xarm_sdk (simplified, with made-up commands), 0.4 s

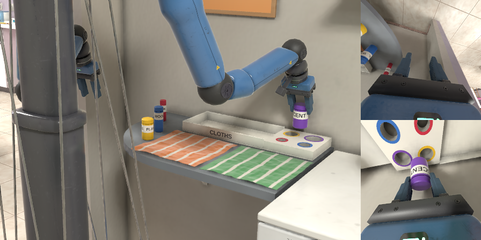R 610 -404 129, 44 -4 -90, 10 100 0, 47. L 376 290 135, 31 0 -95, 0 100 0, 48. Base. Camera -963 -854 569, 83 48 -29, 50 -86 1
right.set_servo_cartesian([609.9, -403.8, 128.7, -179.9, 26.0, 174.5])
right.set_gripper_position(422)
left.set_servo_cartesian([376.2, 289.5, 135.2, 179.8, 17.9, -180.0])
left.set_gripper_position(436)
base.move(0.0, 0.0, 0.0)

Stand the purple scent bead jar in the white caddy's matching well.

right.set_servo_cartesian([603.9, -451.8, 118.4, -179.9, 26.0, 174.5])
right.set_gripper_position(332)
left.set_servo_cartesian([376.1, 289.4, 135.2, 179.7, 17.9, -180.0])
base.move(-0.2, -0.1, 0.0)
